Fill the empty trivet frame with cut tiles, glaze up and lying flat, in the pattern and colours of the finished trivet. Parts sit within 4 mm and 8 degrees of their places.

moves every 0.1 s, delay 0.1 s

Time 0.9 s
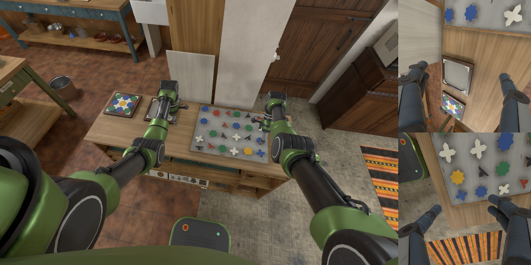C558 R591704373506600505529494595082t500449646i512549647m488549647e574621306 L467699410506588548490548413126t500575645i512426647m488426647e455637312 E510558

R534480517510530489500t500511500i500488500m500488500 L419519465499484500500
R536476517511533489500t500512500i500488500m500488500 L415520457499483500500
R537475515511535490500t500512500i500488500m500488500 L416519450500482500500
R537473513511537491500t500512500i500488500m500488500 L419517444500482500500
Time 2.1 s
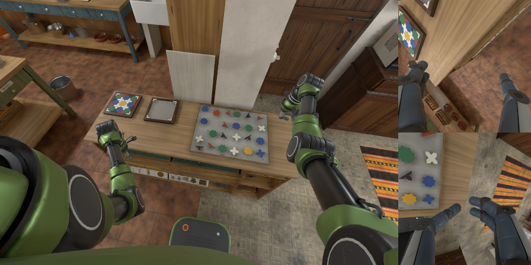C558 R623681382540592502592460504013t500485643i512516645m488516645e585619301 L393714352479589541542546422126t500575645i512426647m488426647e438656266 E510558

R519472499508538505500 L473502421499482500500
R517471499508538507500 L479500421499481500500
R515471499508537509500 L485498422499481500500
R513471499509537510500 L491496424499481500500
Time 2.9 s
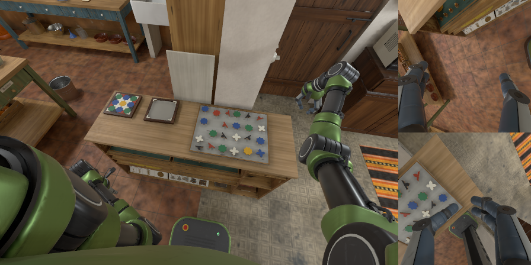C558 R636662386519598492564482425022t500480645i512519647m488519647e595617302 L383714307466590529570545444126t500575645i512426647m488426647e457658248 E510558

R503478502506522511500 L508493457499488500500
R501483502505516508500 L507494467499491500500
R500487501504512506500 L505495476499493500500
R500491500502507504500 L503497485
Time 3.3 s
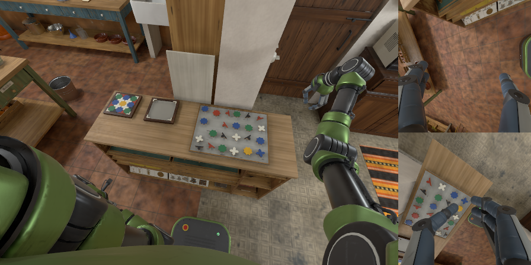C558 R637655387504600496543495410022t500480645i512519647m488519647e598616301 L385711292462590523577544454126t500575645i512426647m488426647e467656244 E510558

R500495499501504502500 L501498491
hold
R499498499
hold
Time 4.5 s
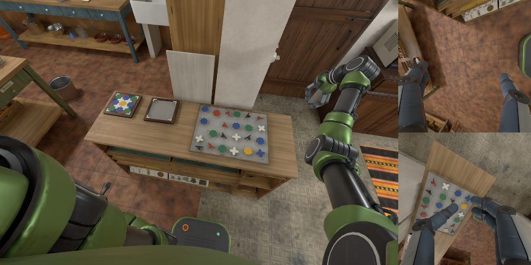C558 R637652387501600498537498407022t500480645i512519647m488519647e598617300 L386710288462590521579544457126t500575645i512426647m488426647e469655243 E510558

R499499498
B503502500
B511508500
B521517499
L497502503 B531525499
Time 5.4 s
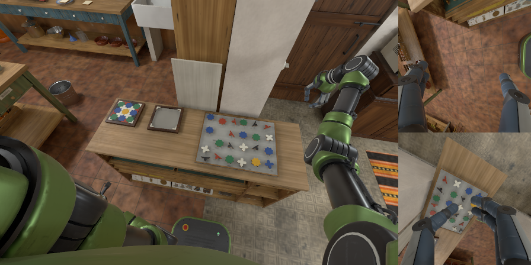C558 R629652390501600498539498408022t500480645i512519647m488519647e594617299 L380711286461590520580544458126t500575645i512426647m488426647e466655240 E510558

B547537498
B543533498
B537529499
B529523500
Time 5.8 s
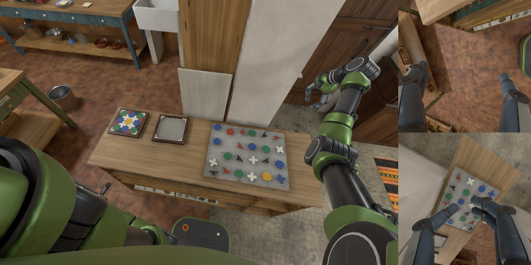C558 R633653391501600498537497407022t500480645i512519647m488519647e596617301 L382711293462590521579544456126t500575645i512426647m488426647e467655245 E510558

B519515500
B508506500
hold
hold
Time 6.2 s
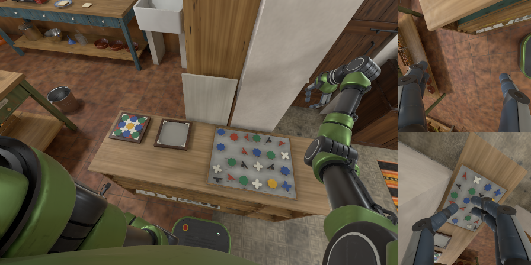C558 R635649383501600497537497407022t500480645i512519647m488519647e598614295 L385707284462590521579543457126t500575645i512426647m488426647e469651238 E510558

hold
hold
hold
hold
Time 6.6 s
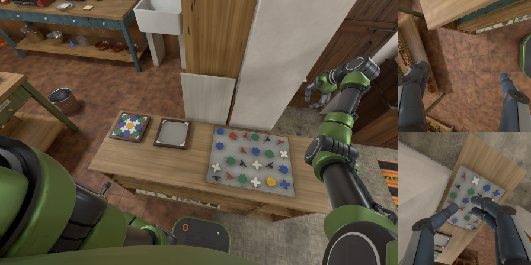C558 R637649391501600498539498408022t500480645i512519647m488519647e600614304 L388707286461590520580544459126t500575645i512426647m488426647e472652244 E510558

hold
hold
hold
hold
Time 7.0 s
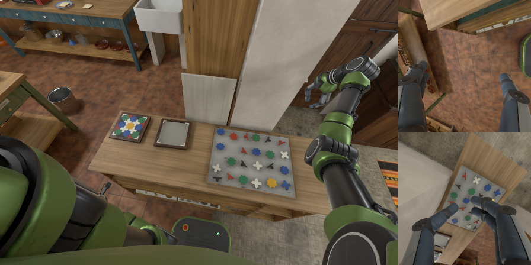C558 R636650389501600498539498408022t500480645i512519647m488519647e599614301 L387708285461590520580544458126t500575645i512426647m488426647e471653242 E510558

hold
hold
hold
R499501499 L499502499
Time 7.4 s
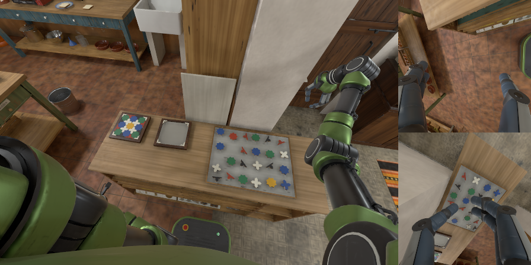C558 R637649391501600498539498408022t500480645i512519647m488519647e601614303 L389707286461590520580544459126t500575645i512426647m488426647e473652243 E510558

R499504498e500504501 L499505499e500505500
R499508498e500509501 L500509498e500510500
R499513498e500514501 L500514499e499516500
R499517499e500518501 L499518499e499520500
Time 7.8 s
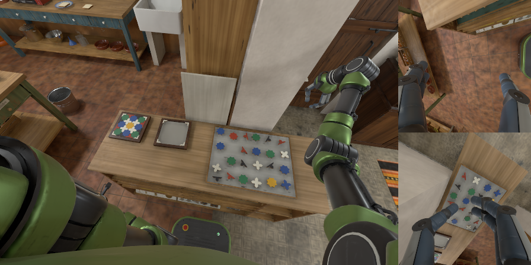C558 R633651388501600498538498408022t500480645i512519647m488519647e596615301 L384709286461590521579544458126t500575645i512426647m488426647e468653243 E510558

R499522499e500522501 L499523499e499524500
R499527499e500525501 L499527499e499526500
R499531499e500527500 L499532499e500527500
R499532499e500527500 L500533499e500527500
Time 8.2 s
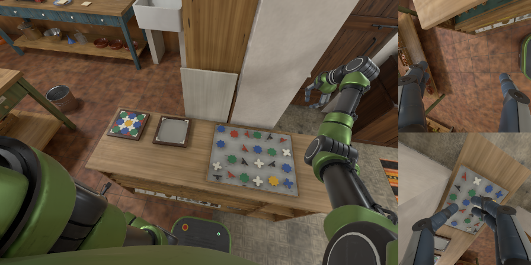C558 R635653390501600498538498407022t500480645i512519647m488519647e598616302 L385711289461590521579544457126t500575645i512426647m488426647e469654245 E510558

R500529499e500527500 L500530499e500527500
R500527499e500527501 L500528499e500527500
R500526499e500526501 L499527499e499528500
R499526499e500527501 L499528499e499528500
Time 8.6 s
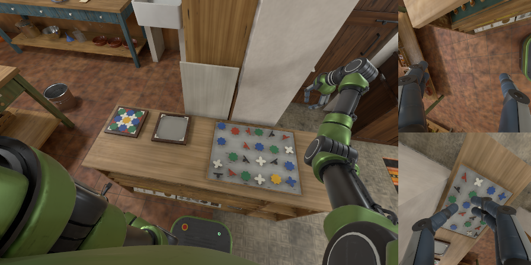C558 R634655387501600498538498408022t500480645i512519647m488519647e596617300 L384713286461590521579544458126t500575645i512426647m488426647e468655242 E510558

R499527499e500527501 L499528499e499528500
R499527499e500527501 L499529499e499528500
R499526499e500527501 L499527499e499528500
R499527499e500527501 L499528499e499528500
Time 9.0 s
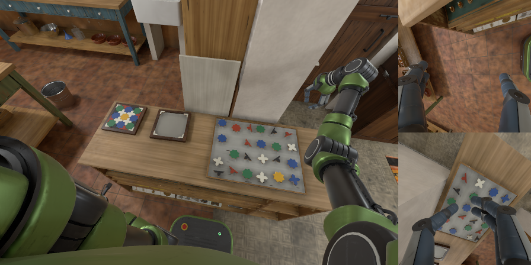C558 R638652388501600498538498408022t500480645i512519647m488519647e601614300 L388710285461590521579544458126t500575645i512426647m488426647e473652242 E510558

R499526499e500527501 L500527499e499528500
R499527499e500527501 L500528499e500528500
R499526498e500527501 L500527500e500528500
R499527498e500527500 L499528500e499528500
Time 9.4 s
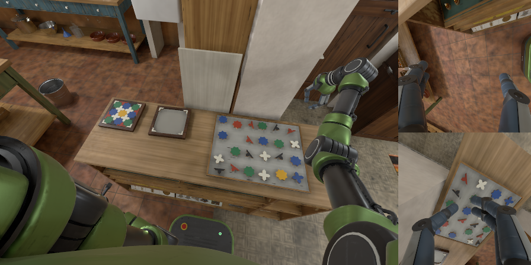C558 R633658389501600498537498407022t500480645i512519647m488519647e595620302 L382716290462590521579544457126t500575645i512426647m488426647e466658245 E510558

R499526499e500526501 L499527499e499527500
R500526499e500525501 L499527499e499527500
R500524499e500525501 L500526499e500527500
R500526499e500526501 L500527499e500527500
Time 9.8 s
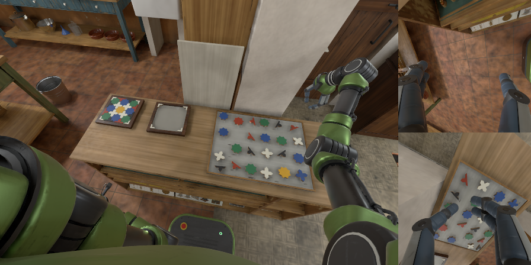C558 R636655387501600498538498408022t500480645i512519647m488519647e598616299 L386712285461590521579544458126t500575645i512426647m488426647e470654242 E510558

R499525499e500526501 L500526499e500527500
R499526499e500526501 L499527499e499527500
R499526499e500526501 L499527499e499527500
R499527499e500526501 L499528500e499527500
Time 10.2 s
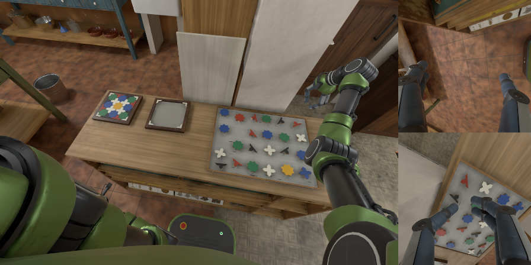C559 R635655387501600498538498407022t500480645i512519647m488519647e597617300 L385713286461590521579544457126t500575645i512426647m488426647e469655242 E510558

R499525499e500526501 L500526500e499527500
R499526499e500526501 L500527499e500527500
R499525499e500526501 L500526499e500527500
R499525499e500526501 L499526499e500527500
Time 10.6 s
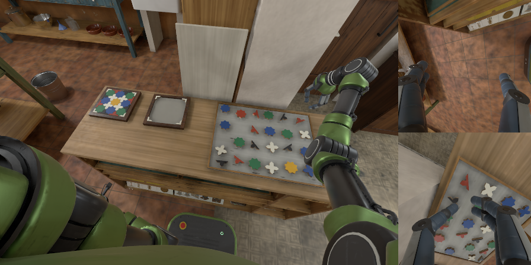C558 R634653389501600498537498407022t500480645i512519647m488519647e595615302 L383711289462590521579544457126t500575645i512426647m488426647e466653245 E510558

R499526499e500526501 L499527499e499527500
R500526499e500526501 L499527499e499527500
R500526499e500526501 L500527499e500527500
R500525499e500526501 L500526500e500527500
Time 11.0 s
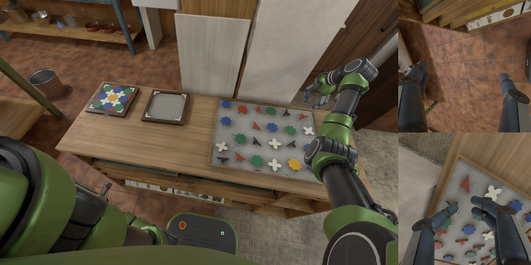C558 R631654392501600498539498408022t500480645i512519647m488519647e595616304 L382712288461590520580544458126t500575645i512426647m488426647e467654245 E510558

R499523499e500526501 L500524500e500527500
R499520499e501525501 L499521500e499527500
R499515499e501520502 L499516499e499522500
R499511499e501513501 L499512499e499515500
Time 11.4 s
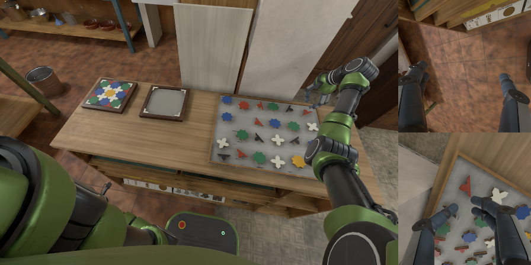C558 R636656386501600498538498407022t500480645i512519647m488519647e599619299 L386714284461590521579544457126t500575645i512426647m488426647e470657241 E510558

Le500508500
hold
hold
hold
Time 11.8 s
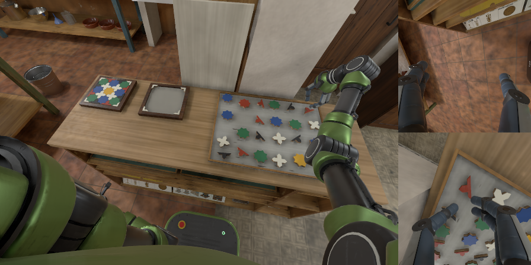C558 R633651387501600498538498407022t500480645i512519647m488519647e595616300 L383709286461590521579544457126t500575645i512426647m488426647e466654242 E510558

E499500
E486493
E459480
E432466
E419460
E430465
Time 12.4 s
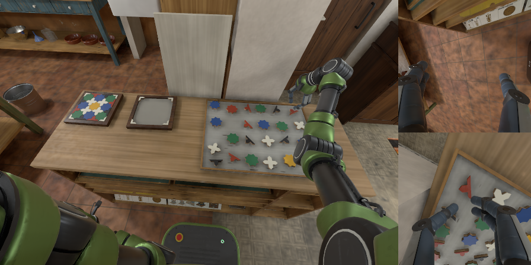C555 R614651400501600498547498412022t500480645i512519647m488519647e585615310 L375709275460590517583544465126t500575645i512426647m488426647e463654239 E502554

E456479
hold
R500499499
hold
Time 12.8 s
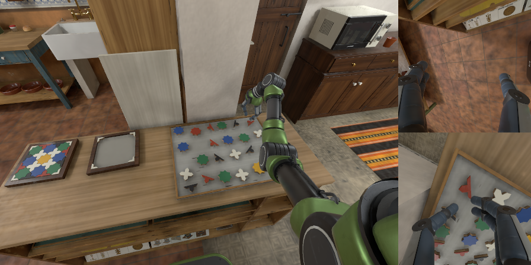C547 R569650425502600498567498426022t500480645i512519647m488519647e564614331 L369708244457590506589544487126t500575645i512426647m488426647e463653232 E488547

hold
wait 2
R504502502
R509506504500501500500
R512512506
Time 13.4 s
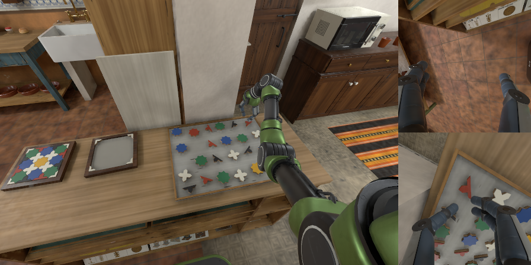C547 R562651427502600498570498429022t500480645i512519647m488519647e560615333 L368709239456590505589544490126t500575645i512426647m488426647e463654230 E488547

R511516505
R508521503501501500500
R505523502
R502520500
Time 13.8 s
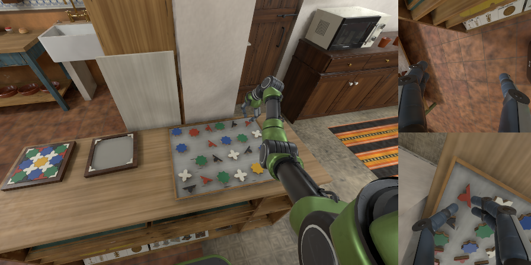C547 R566656429501600498569498428022t500480645i512519647m488519647e562614333 L368709239456590505589544490126t500575645i512426647m488426647e463654230 E488547

R501514499
R500508499
Rt500503500i500496500m500496500
Rt500504500i500495500m500495500
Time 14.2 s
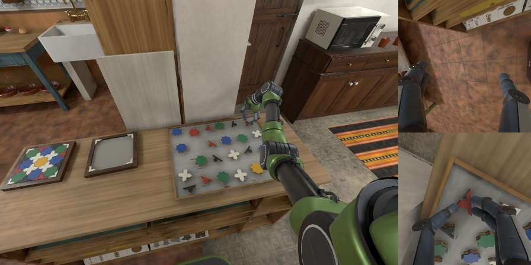C547 R567662430501600499569498427022t500480645i512519647m488519647e562614333 L368709239456590505589544490126t500575645i512426647m488426647e463654230 E488547

Rt500504500i500495500m500495500
Rt500503499i500497499m500497499
Rt500511496i500491497m500491497
Rt500516493i500487495m500487495
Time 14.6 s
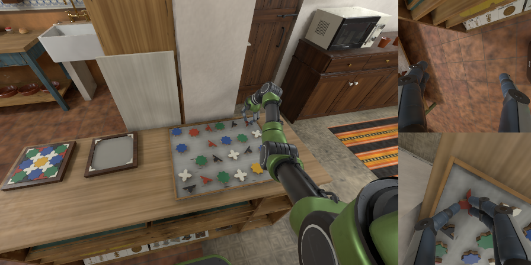C547 R567663430502600499569498427014t500484645i512515647m488515646e562615333 L368709239456590505589544490126t500575645i512426647m488426647e463654230 E488547

R500499499t500514494i500488495m500488495
R500492499t500513495i500489496m500489496
R499484498
R497478496500498500500t500512495i500490496m500490496
R493479493500493500500
R482483487500482500500t500511496m500490497
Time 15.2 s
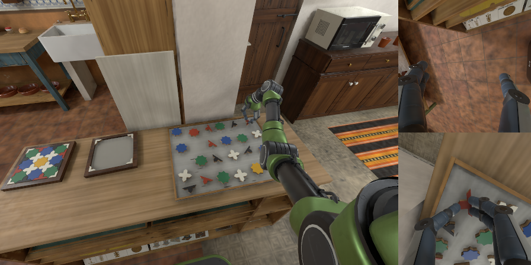C547 R566659429502600499569498428014t500484645i512515647m488515646e562614333 L368709239456590505589544490126t500575645i512426647m488426647e463654230 E488547

R472488482501472500500i500491497
R465491479506466499500
R463494480510464497500m500491497
R463494482514464497500
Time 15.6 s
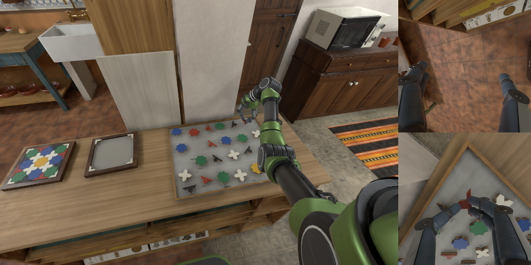C547 R559655425502600501585499448014t500484645i512515647m488515647e560617331 L368709239456590505589544490126t500575645i512426647m488426647e463654230 E488547

R464495483515464496500t500510497
R463495483516464496500t500509497i500492497m500492497
R463496483516464494500
R462496483516464493500i500493497m500493497
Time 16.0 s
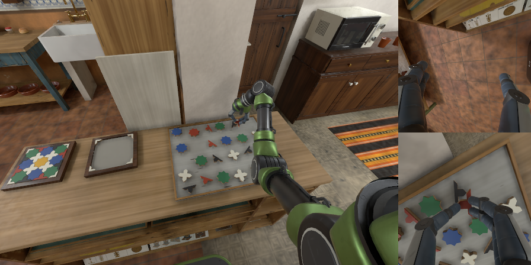C547 R547653420503598520599500487014t500484645i512515647m488515647e555626325 L368709239456590505589544490126t500575645i512426647m488426647e463654230 E488547

R462496482516464492500t500508497
R461496482516464490500
R462496482517464489500
R462496483517465488500i500493498
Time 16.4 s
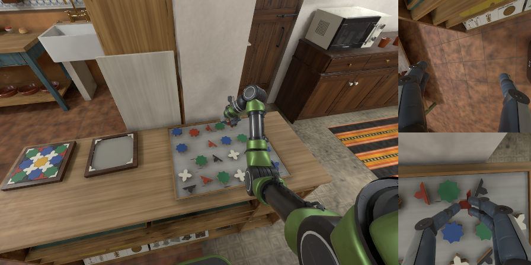C547 R539651414500592539596489525014t500484645i512515646m488515647e552632318 L369708242457590506589544488126t500575645i512426647m488426647e463653232 E488547

R463496483518465488500
R463496483518466487500
R463496483519467486500
R462497483519468485500
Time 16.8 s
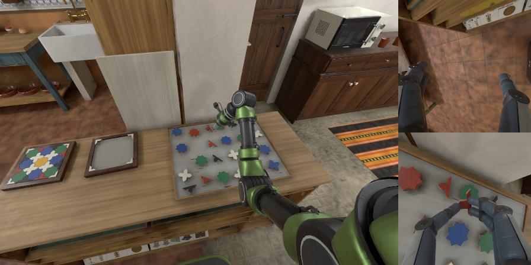C547 R526649410494583556576468556014t500484645i512515647m488515647e546637312 L369708242457590506589544488126t500575645i512426647m488426647e463653232 E488547

R461498482520467483500
R451498478523460477500
R439497473526452470500
R430498469526447464500
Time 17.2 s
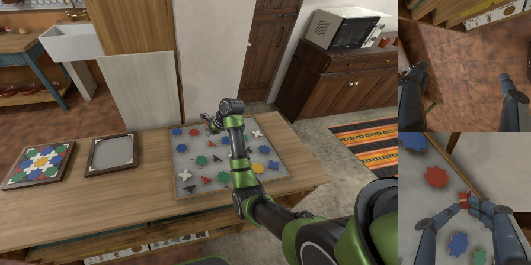C547 R512648405485570569541441569014t500484645i512515647m488515647e540642304 L369708242457590506589544488126t500575645i512426647m488426647e463653232 E488547

R427498467523445459500
R426499468519444456500
R428500469514445455500
R437501473508452460500
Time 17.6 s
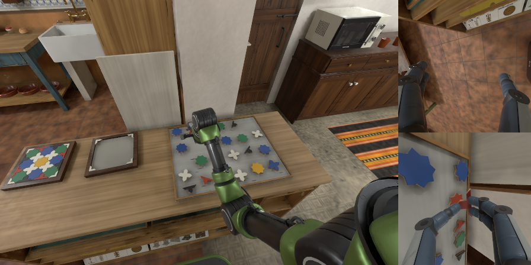C547 R488648395469561573468421553014t500484645i512515647m488515647e530644297 L369708243457590506589544488126t500575645i512426647m488426647e463653232 E488547

R449502478504460467500
R458501482501466472500
R462500483499469474500
R463500484498469475500
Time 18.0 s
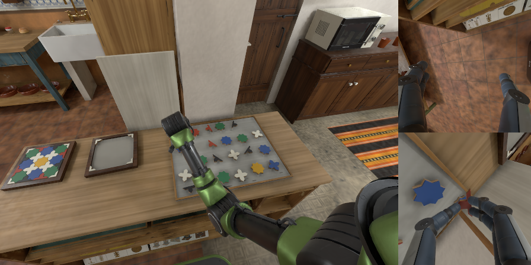C547 R469649388463572559420443519013t500484645i512515647m488515647e519641297 L369708243457590506589544488126t500575645i512426647m488426647e463653232 E488547

R463500484497468475500t500507498i500494498m500494498
R463502484497467476500
R465502485497468478500
R475501489498477485500i500495498
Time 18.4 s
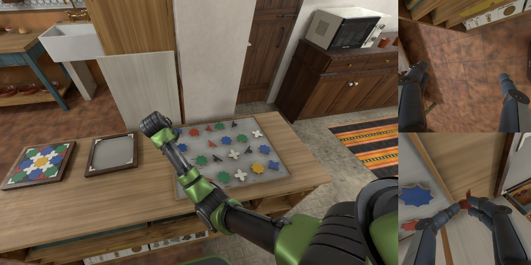C547 R456649382467584543406469488013t500484645i512514647m488515647e510635299 L369708243457590506589544488126t500575645i512426647m488426647e463653232 E488547

Rt500506498m500495498
hold
Rt500505498i500496498
hold
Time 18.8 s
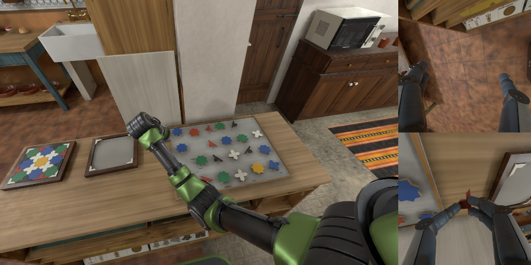C547 R450650380470589535407481469013t500484645i512514647m488515646e505633299 L369708243457590506589544488126t500575645i512426647m488426647e464653232 E488547

hold
hold
Rt500507497i500495498m500495498
R502500500m500494498
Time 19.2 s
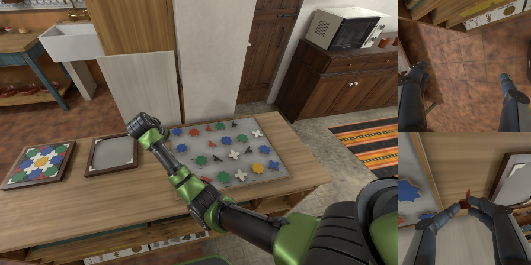C547 R450650380470589535407481469013t500484645i512514646m488514646e505633299 L369708243457590506589544488126t500575645i512426647m488426647e463653232 E488547

Ri500494498
Rt500508497
Ri500493498m500493498
Rt500509497
